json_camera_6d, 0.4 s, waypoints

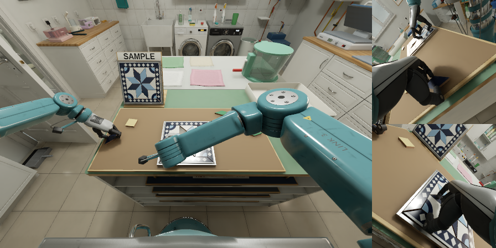R -59 119 537, -2 66 75, -2 -75 66, 30, tips 16 17 107, 16 78 108, 6 45 62. L -356 68 599, 0 66 75, -100 -2 1, 17, tips 17 -24 107, 17 -69 107, 7 -44 74. Base. Head 0 49. Camera 509, 0 -66 -75
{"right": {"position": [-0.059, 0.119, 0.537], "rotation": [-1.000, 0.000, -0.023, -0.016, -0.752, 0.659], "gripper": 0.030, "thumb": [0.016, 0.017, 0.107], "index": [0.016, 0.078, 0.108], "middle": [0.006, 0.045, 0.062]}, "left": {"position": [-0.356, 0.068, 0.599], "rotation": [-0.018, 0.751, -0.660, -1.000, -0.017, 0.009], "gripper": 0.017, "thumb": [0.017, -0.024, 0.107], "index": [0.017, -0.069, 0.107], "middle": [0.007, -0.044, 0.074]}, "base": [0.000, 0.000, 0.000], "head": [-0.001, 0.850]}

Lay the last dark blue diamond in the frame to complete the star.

{"right": {"position": [-0.055, 0.108, 0.524], "rotation": [-1.000, 0.001, -0.023, -0.016, -0.752, 0.659], "gripper": 0.031, "thumb": [0.016, 0.016, 0.108], "index": [0.016, 0.079, 0.108], "middle": [0.006, 0.044, 0.069]}, "left": {"position": [-0.356, 0.064, 0.595], "rotation": [-0.018, 0.751, -0.660, -1.000, -0.017, 0.008], "gripper": 0.002, "thumb": [0.017, -0.030, 0.104], "index": [0.018, -0.062, 0.105], "middle": [0.007, -0.044, 0.068]}, "base": [0.000, 0.000, 0.000], "head": [-0.004, 0.850]}
